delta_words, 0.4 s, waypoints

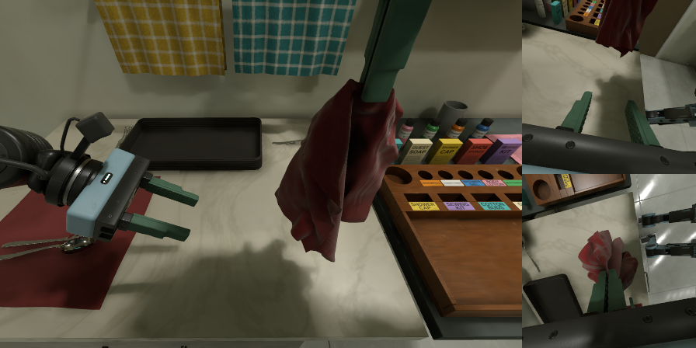R 99 81 192, 2 100 -1, -1 -1 -100, 2. L -112 275 190, 85 53 -1, 0 -1 -100, 50. Base. Head 0 45. Camera 1209, 0 71 71, 100 0 0

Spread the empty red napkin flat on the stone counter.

R left 18 up 3 away 1 tipaway 0 close 1 L right 19 up 1 ccw 1 tipright 7 B500500500
